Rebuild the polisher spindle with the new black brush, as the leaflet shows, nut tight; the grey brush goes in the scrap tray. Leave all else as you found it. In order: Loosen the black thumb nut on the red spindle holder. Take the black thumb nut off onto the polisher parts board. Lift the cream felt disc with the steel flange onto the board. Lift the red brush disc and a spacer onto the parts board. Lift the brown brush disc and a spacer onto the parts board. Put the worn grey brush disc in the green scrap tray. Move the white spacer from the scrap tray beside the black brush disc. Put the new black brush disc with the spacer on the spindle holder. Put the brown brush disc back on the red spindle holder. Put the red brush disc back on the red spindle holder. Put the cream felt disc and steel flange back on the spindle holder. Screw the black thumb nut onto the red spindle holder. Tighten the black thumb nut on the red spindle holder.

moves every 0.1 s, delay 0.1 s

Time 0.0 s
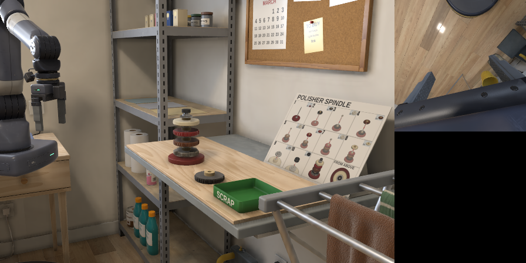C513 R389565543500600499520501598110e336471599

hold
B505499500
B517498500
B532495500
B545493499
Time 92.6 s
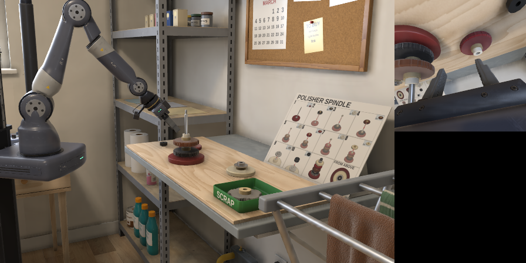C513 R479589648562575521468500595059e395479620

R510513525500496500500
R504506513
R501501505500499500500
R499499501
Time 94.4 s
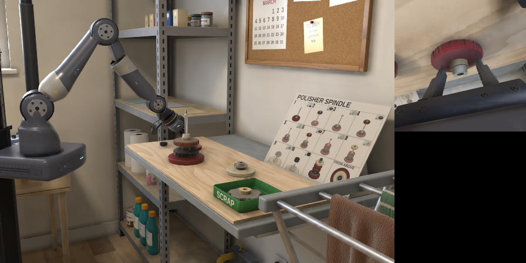C513 R492605661561575525462500593059e411492628

R499499499500500500500
hold
hold
hold
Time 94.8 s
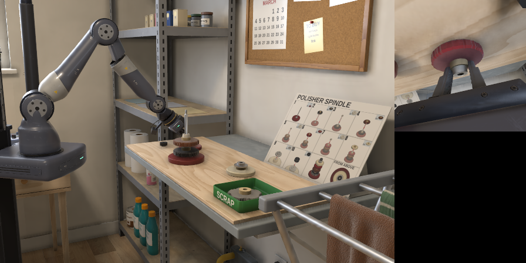C513 R492605661561575525462500593032e411492628

hold
R499499499500500500492
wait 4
R499486498
R499472496500501500500
R498461488500502500500
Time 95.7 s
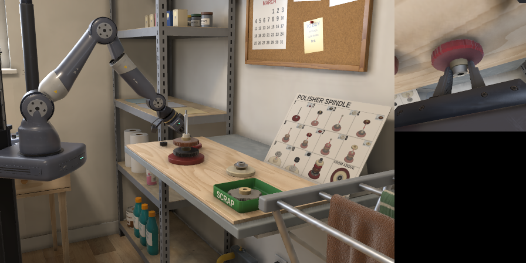C513 R492602661561575524463500593031e409491628

R498458481500503500500
R498455477500504500500
R498455476501505500500
R498456476500505500500
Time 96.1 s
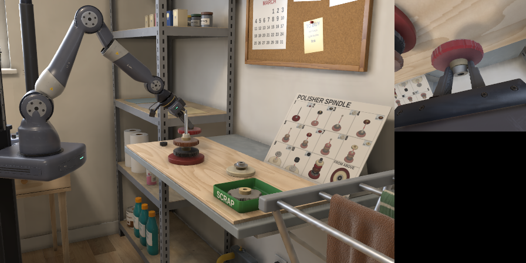C513 R491581652562575521468500595031e396480620

R498456476500504500500
R498457476500504499500
R498457475500505499500
R498461470500506500500
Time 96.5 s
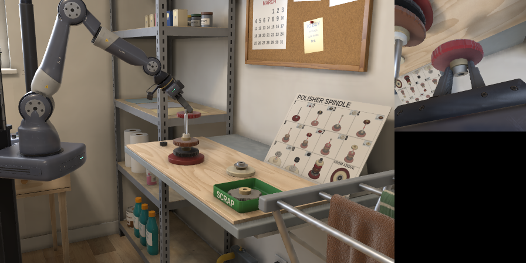C513 R491563642564575517474500597031e384474613

R497467464500507500500
R497477457500508500500
R497488455500509500500
R497497462500508500500
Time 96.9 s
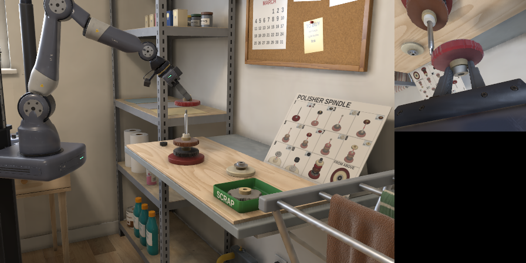C513 R490553624565575510486500599031e377471608

R497501472500506500500
R498502484
hold
hold
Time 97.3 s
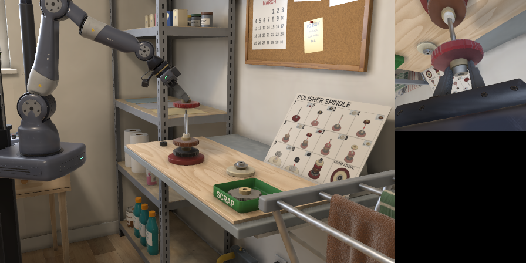C513 R490553617566575506491500600031e376471607

hold
hold
hold
R499499500
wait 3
R499505500
R499511500
